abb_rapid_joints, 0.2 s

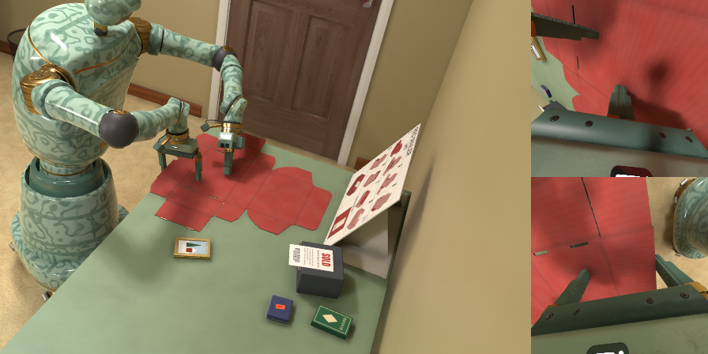R joints 118 23 -109 117 107 -87 31, 479 -64 768, 16 -1 -99, -99 0 -16, 110. L joints 98 30 -89 95 97 -60 86, 605 9 776, 23 -53 -82, 0 84 -54, 0. Torso joints 145. Base. Camera 1064 -1344 1830, -19 78 -59, 93 34 15
T_ROB_R: MoveAbsJ [118.4,23.0,-109.2,117.2,107.2,-87.3,30.8], vmax, fine, tool0;
T_ROB_R: g_MoveTo 110.0;
T_ROB_L: MoveAbsJ [98.0,29.5,-88.8,95.4,97.1,-60.3,85.8], vmax, fine, tool0;
T_ROB_L: g_MoveTo 0.0;
Set_torso [145.3];
Set_base [0.0,0.0,0.0];

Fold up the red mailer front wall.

T_ROB_R: MoveAbsJ [119.8,23.2,-108.4,116.3,108.8,-88.0,29.8], vmax, fine, tool0;
T_ROB_L: MoveAbsJ [97.2,28.8,-89.5,94.3,97.0,-60.4,85.3], vmax, fine, tool0;
Set_torso [144.4];
Set_base [0.1,-0.2,0.0];
